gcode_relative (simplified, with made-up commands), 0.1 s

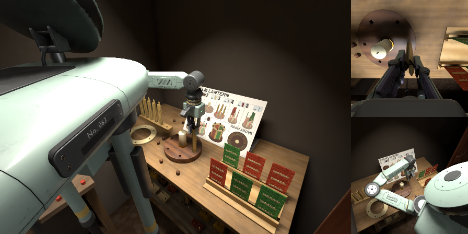R 475 -261 170, 0 0 -100, -51 -86 0, 17. Base. Camera -148 -327 631, 83 21 -52, 20 -98 -7

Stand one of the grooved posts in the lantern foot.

G91 G1 X0.0 Y0.0 Z0.0 A0.0 B0.0 C0.0 S30.1
